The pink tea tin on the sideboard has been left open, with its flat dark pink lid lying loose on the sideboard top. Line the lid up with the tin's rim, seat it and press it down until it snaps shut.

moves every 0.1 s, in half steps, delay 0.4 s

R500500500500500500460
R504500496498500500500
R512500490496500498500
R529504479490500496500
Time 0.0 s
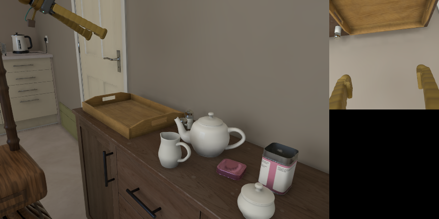C518 R428507510571550550440507579140

R545508463484498494500
R561510450476498493500
R576516440472498493500
R584520434468498493500
R588522432466496495500
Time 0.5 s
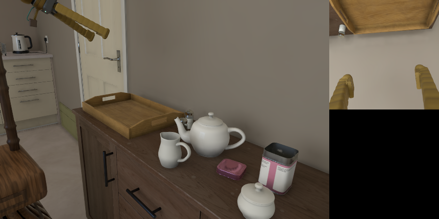C518 R432507507571551548439513578130

R586526430466494497500
R586528430466494497500
R586528428468492497500
R586530428468490499500
R586530430468488501500
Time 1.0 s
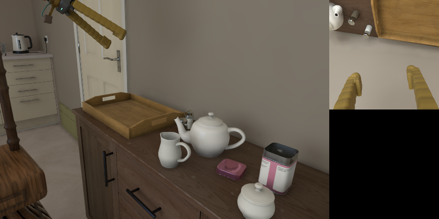C518 R453511491572559537436535568100

R584532432466486501500
R582532432468486503500
R580532432468484503500
R580532434468482503500
R580534434470482505500
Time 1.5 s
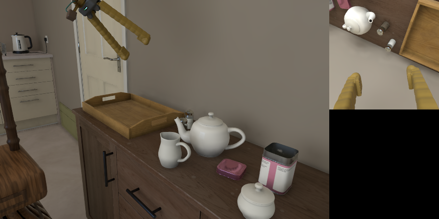C518 R476518473568568527429552547100

R580534436470482505500
R578536436470480505500
R576536438470478505500
R576536440472478507500
R574538440472478507500
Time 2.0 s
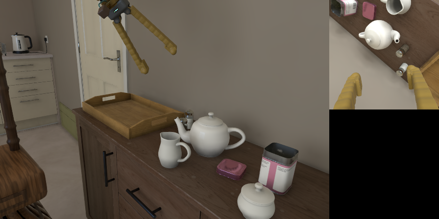C518 R495526457561577519421558520100

R574540442474478507500
R572542442474478507500
R569544444474476507500
R567544446474476507500
R565546446474476509500
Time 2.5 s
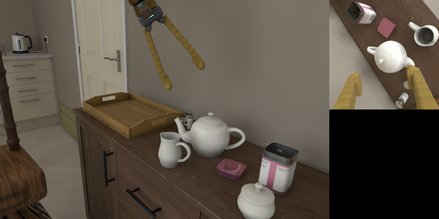C518 R518537438552585509416552484100

R563550448476476509500
R563552450476476509500
R559554452476474511500
R557558455478474511500
R551562459478474511500
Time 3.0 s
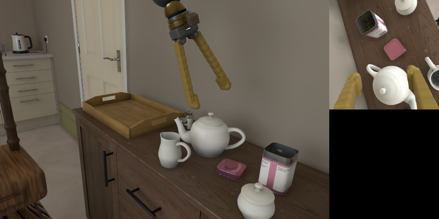C518 R537549423542591500420537454100

R545566461478476513500
R535566469480478513500
R523564481484478514500
R514550488488482510500
R506534494492488506500
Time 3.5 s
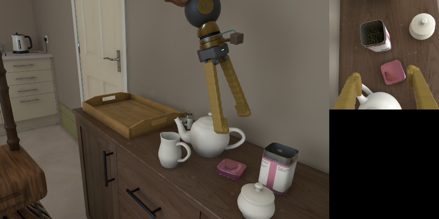C518 R552565411532594490431516429100

R502516498494494504500
R500504500
hold
hold
R494504504
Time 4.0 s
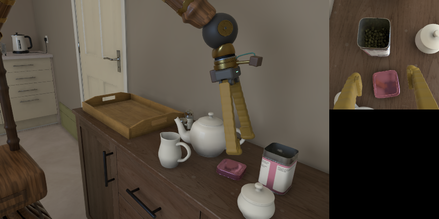C518 R557579407525595483443501418100

R488510508
R486524512
R484540512
R488558508
R496564504
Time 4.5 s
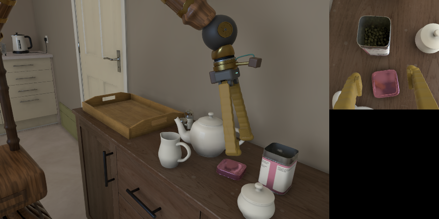C518 R557580407524595483443500418100

R498560502
R498546500
R500532500
R500520500
R500508500
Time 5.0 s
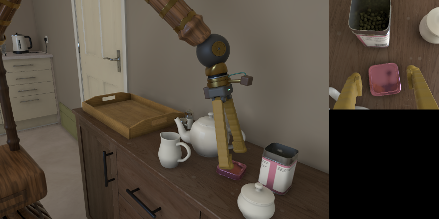C518 R554594409524595482443499418100

hold
hold
hold
hold
R500500500500502500465
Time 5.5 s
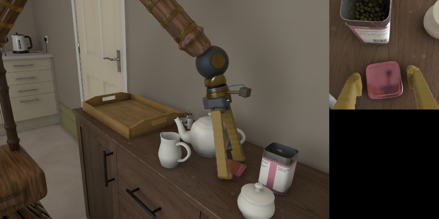C518 R554600409524595483443500418100

hold
hold
hold
hold
hold
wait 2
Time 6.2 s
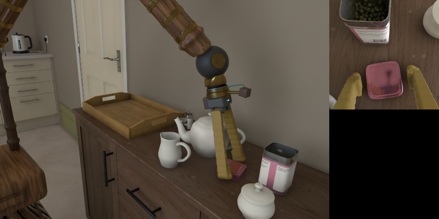C518 R554600409524595482442500418098

hold
hold
hold
hold
R498494498
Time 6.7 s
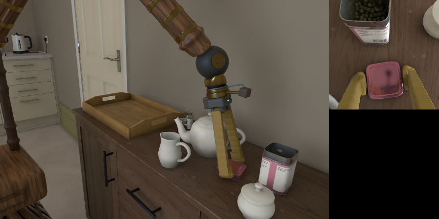C518 R554600409524595482442500418080

R498484498500498500500
R498466500
R500444500
R500424500500502500500
R502408498500504502500
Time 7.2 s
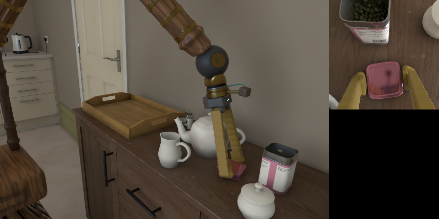C518 R554600409524595482442500418080

R508402490500506502500
R519404480500510500500
R533412467498512500500
R545428451498512500500
R558448441500512500500
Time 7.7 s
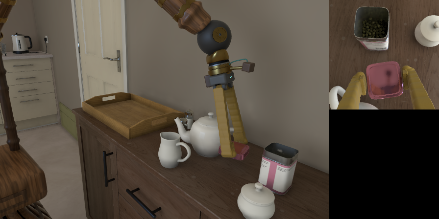C518 R554580409524595482441499419080

R566466434500512498500
R566486436498512498500
R559506448498510498500
R547514467496506498500
R528516487498504498500
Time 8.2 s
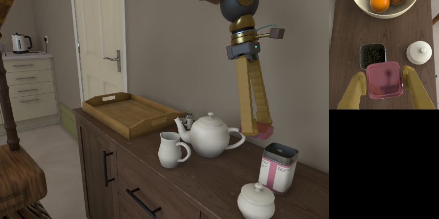C518 R566561397521596480433499426080

R514512500
R506506502
hold
hold
hold
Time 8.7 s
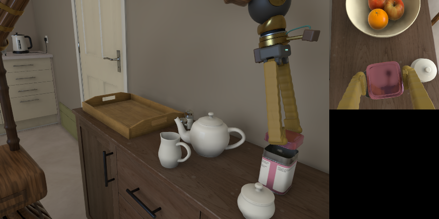C518 R578563387520596478428499431080

R498500508500500496500
R500502516500502492500
R501512522498502484500
R501520524498500482500
R502522518500500484500
R502520508500500490500
